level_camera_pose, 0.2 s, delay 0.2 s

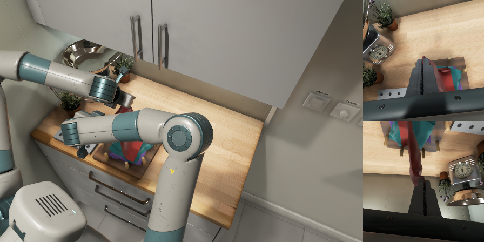R -212 816 620, 18 68 71, -93 -13 35, 3. L -173 813 714, 10 82 57, 92 14 -36, 2. Base. Camera 1092, 5 79 61, 100 -6 0
R447704405518568571407487535003 L457703429510582557592514464002 B500500500

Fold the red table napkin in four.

R451698403520568571408489536005 L461697427512581557592512463005
